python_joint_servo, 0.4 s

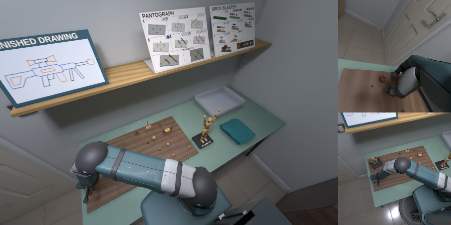R joints -53 68 90 -12 0, 411 486 44, -3 -4 -100, 60 80 -6, 19, tips 15 24 124, 15 71 125, 6 44 74. Torso joints 755. Base. Head -28 47. Camera 11 137 947, 61 -32 -73, -46 -89 0
arm.servo_j([-0.920, 1.184, 1.569, -0.202, -0.002])
arm.gripper.move(0.019)
arm.move_thumb(0.015, 0.024, 0.124)
arm.move_index(0.015, 0.071, 0.125)
arm.move_middle(0.006, 0.044, 0.074)
torso.move(0.755)
base.move(0.000, 0.000, 0.000)
head.move(-0.481, 0.818)

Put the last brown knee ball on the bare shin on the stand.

arm.servo_j([-0.952, 1.234, 1.530, -0.212, -0.001])
arm.move_thumb(0.015, 0.023, 0.124)
arm.move_index(0.015, 0.070, 0.125)
arm.move_middle(0.006, 0.044, 0.073)
